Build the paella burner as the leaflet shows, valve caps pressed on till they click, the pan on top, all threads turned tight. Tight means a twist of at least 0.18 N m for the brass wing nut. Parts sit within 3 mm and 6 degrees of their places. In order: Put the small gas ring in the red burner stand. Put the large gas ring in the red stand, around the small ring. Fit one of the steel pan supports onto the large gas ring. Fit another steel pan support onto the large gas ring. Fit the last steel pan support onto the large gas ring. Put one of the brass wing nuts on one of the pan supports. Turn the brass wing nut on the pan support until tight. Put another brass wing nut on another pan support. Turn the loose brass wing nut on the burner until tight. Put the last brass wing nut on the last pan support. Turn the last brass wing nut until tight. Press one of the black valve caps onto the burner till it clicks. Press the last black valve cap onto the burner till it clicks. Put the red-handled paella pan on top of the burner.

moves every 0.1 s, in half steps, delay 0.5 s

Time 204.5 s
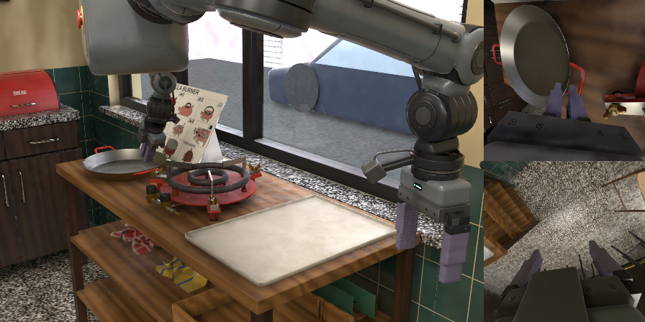C517 R564591429500600500529500404094e506496394 L420634699470587539551549430015e415501673

hold
hold
hold
hold
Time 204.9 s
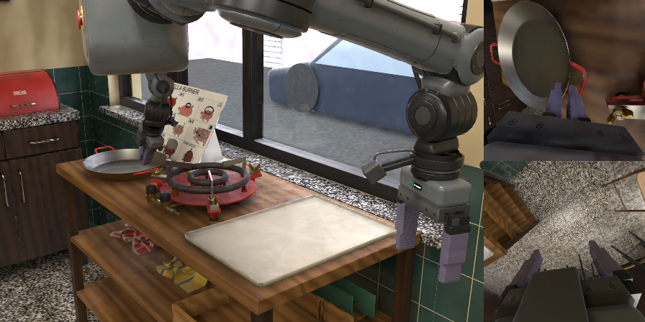C517 R564591429500600500529500404094e506496394 L418636699471587540552549430015e416502673

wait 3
L500502500
L502504501
L503512503500498500500
L505518504500496500500
L502524507
L498528509500498500500
L491534514
L486540517
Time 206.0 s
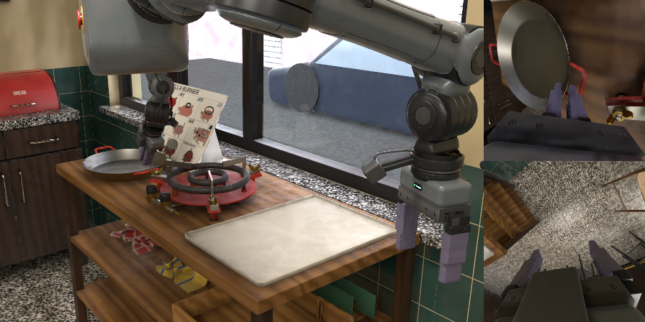C517 R564591429500600500529500404094e506496394 L419638700471587539552549430015e417504673

L485542518
L486538517
L493528512
L495516506
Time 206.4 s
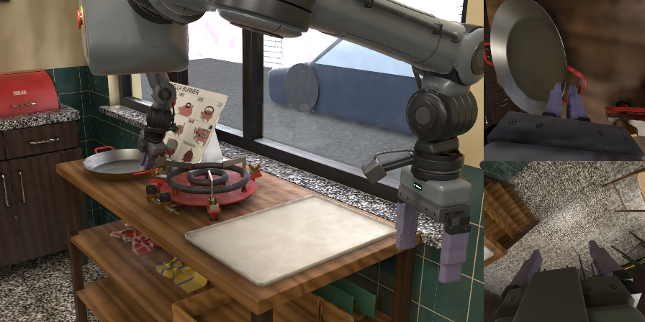C517 R564591429500600500529500404094e506496394 L419643701470587539553549431015e419507673

hold
hold
L500500500500500500494
hold
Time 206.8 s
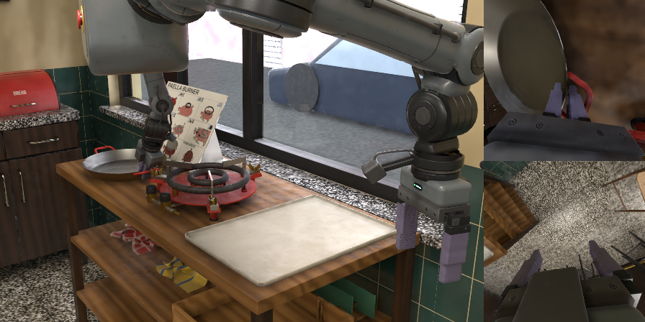C517 R564591429500600500529500404094e506496394 L416652705470587539553549431015e424515672

hold
hold
hold
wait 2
L501500498502500501500
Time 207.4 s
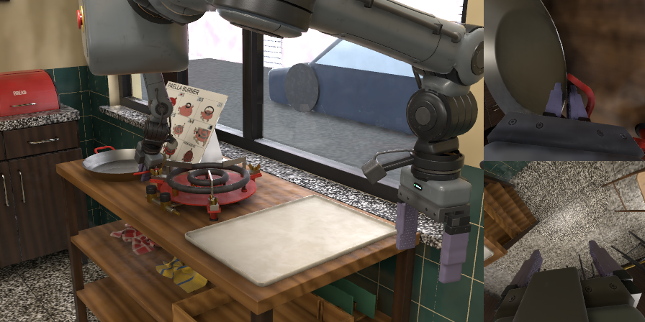C517 R564591429500600500529500404094e506496394 L415653706470587539553549431011e425517672

L501500498503500503500
L501498498508500506500
L500496500511498509500
L500492500509500508497
L500486503508500506507
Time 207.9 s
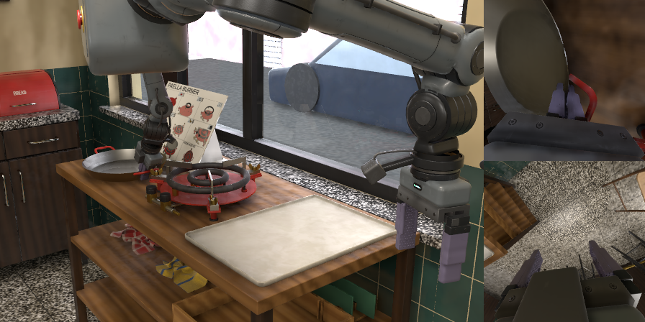C517 R564592429500600500529500404094e506496394 L415653706470587539553550431008e424517672

L498480506
L496480505
L495482506
L497484503508500506500
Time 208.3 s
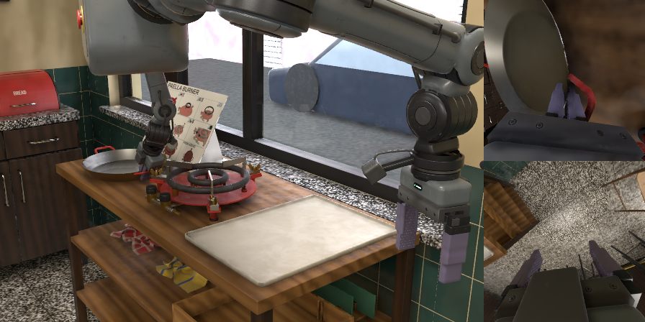C517 R564591429500600500529500404094e506496394 L415652706465583544551556434010e426519672

L500488503509500508500
L497494503510500506500
L497496503
hold
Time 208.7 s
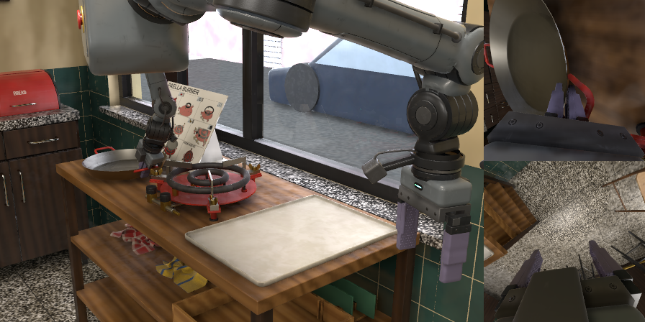C517 R564591429500600500529500404094e506496394 L415649706466583543551555434011e424516672

hold
L499494504508500506500
hold
hold
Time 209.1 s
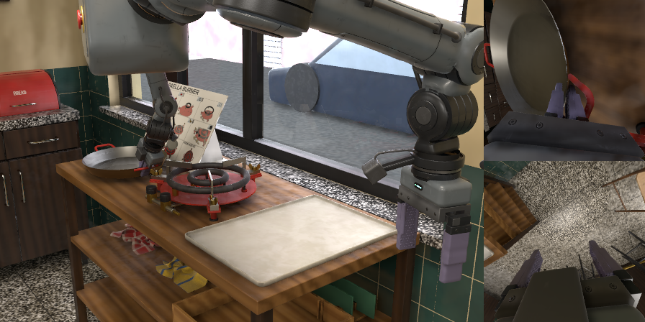C517 R564591429500600500529500404094e506496394 L415649706465582546550558436011e425516672

hold
hold
hold
L497494503
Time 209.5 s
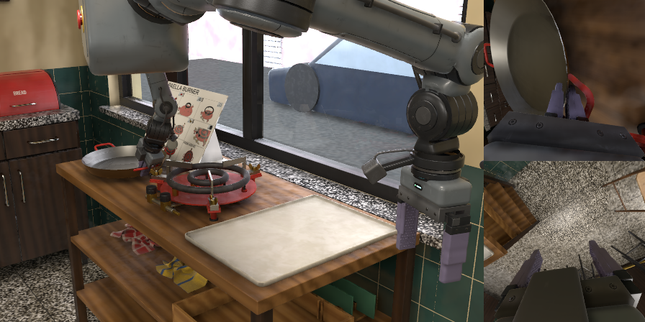C517 R564591429500600500529500404094e506496394 L415649706464581546550559436011e425516672

L495494506
hold
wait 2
L499486502
L499472502
